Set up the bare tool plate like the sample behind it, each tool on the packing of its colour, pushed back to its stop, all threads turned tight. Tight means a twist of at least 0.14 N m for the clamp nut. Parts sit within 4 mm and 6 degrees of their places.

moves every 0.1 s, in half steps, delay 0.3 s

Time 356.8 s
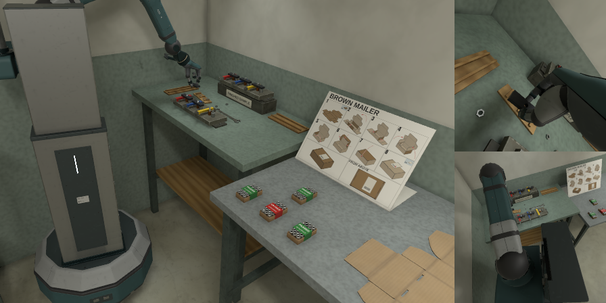C529 R466647686507600497577496563007t516532624i516563625m506545563e404521643

R508486466498504500500
R505488478
R503494488
hold
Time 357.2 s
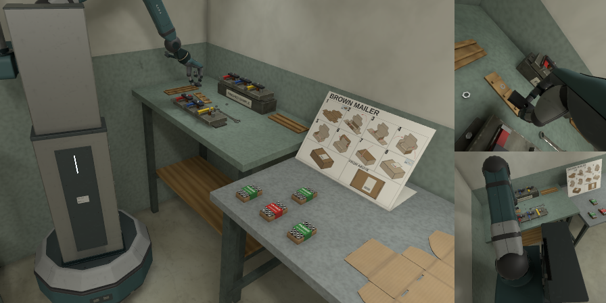C529 R469642675508600495580497559007t516532624i516563625m506545563e405515636

R500500500500500500500
hold
hold
B493500500
B481500500
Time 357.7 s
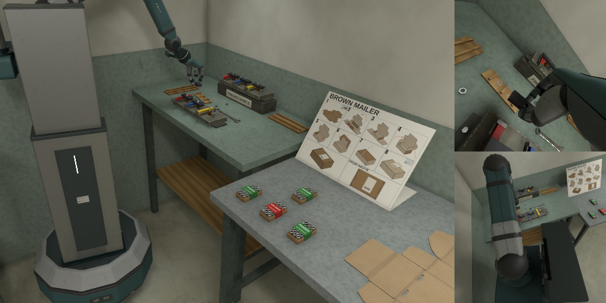C529 R469641673508599494581497559007t516532624i516563625m506545563e405514634

B467500500
B456500500
B447500500
B441500500
